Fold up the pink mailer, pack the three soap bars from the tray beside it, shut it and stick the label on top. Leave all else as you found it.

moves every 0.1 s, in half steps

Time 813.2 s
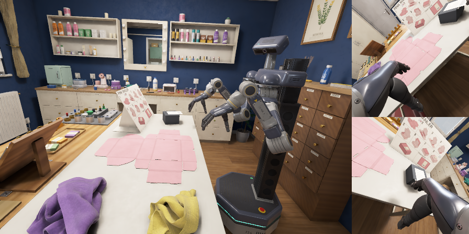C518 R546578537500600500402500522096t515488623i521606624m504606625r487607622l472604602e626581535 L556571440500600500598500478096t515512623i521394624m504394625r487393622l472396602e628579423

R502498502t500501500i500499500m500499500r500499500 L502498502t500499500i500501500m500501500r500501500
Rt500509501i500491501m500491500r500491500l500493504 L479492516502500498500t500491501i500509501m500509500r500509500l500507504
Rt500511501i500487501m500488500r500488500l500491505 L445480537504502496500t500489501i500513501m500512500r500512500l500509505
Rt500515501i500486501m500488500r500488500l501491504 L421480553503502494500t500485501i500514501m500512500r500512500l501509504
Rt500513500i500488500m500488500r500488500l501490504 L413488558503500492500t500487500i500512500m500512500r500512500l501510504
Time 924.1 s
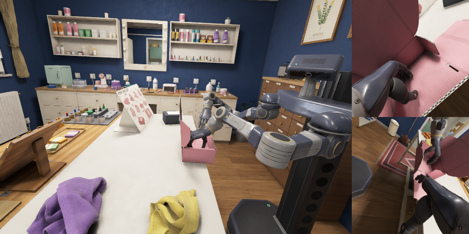C518 R564604519499600500472500404096t515464606i521630606m504630608r487631605l469625583e628595564 L535604447500600501597501477037t515480624i521427625m504428625r488427622l473425609e583556364

R588502498e580504523
R583504490e569512510
R564506480e553506507 Lt499506501i500504500
R531506465e523490508
R506504455500498500500e492488505
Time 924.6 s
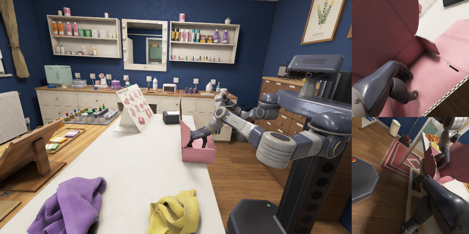C518 R582605516500600500470500404096t515464606i521630606m504630608r487631605l469625583e644595568 L535604447500600500597500477038t515480624i521427625m504428625r488427622l473425609e583556364

R493504450500496500500e474494500 Lt499505501
R478502460
R448500481498496500500 Lt500504501
R421500495498494500500
R411500494500492500500 Lt500504501
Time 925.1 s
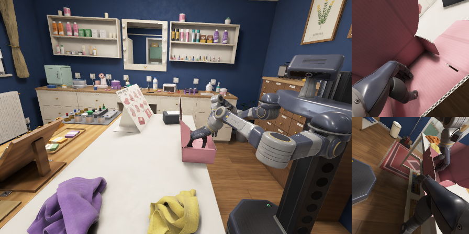C518 R571606507500600500474500403096t515464606i521630606m504630608r487631605l469625583e632593567 L535604447500600500597500477037t515480625i521428626m504428625r488427622l473425609e583556364

R414500482500490500500e422470483
R422500463500486502500
R437502446500482502500 Lt500504501
R459504427500482502500
R481504423500486500500 Lt501503501
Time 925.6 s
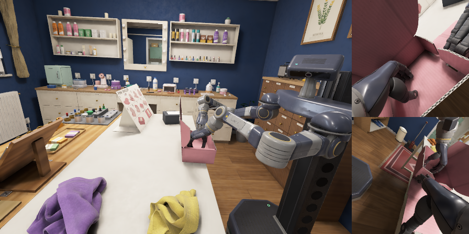C518 R552607496500600499488499401096t515464606i521627608m504630608r487631605l469625583e611587559 L535604447501600500597499477036t514479625i521429626m504428625r488427622l473425609e583556364

R500504434500490500500e466494477 Lt501503500
R510504455
R510500479 Lt502502500i500501500
R503500506i502502499 Li500499500
R497498536500504500500 Lt503501500
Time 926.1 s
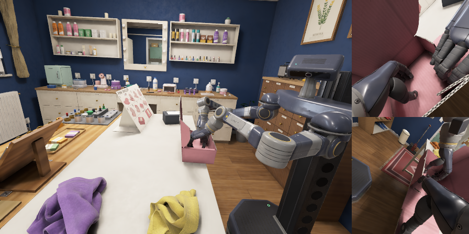C518 R552607487500600499492500400096t515464606i520630607m504630608r487631605l469625583e607586556 L536604447501600500597499476036t514480625i521430625m504428625r488427622l473425609e583556364

R498496560500510500500
R504494570500512500500e537498527 Lt503501500i500499500
R509494559500510500500 Li499498500
R507496532i499499501
R503498508 Lt504500501i499498501
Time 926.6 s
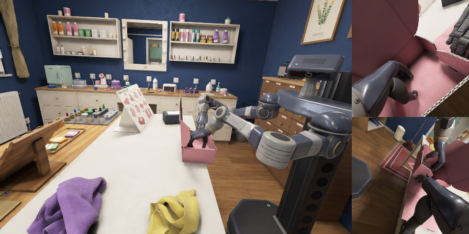C518 R553606502500600499484499401096t515464606i522631606m504630608r487631605l469625583e615587561 L536604447500600500597500476037t514480624i521429625m504428625r488427622l473425609e583556364

R500498498502500500500 Lm500500501
hold
hold
Lt505500500i500497500
R502500502
